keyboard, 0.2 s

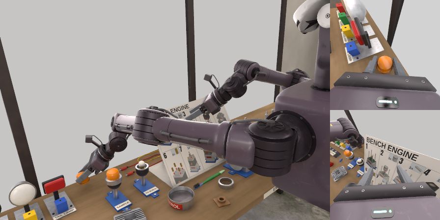R 82 372 992, -78 58 25, 30 0 95, 69. L -366 559 883, -76 64 -10, -12 0 99, 44. Base. Camera 618, -2 33 94, 100 6 0

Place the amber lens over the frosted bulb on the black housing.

L> d24 r37 w8 e6 l2 x6
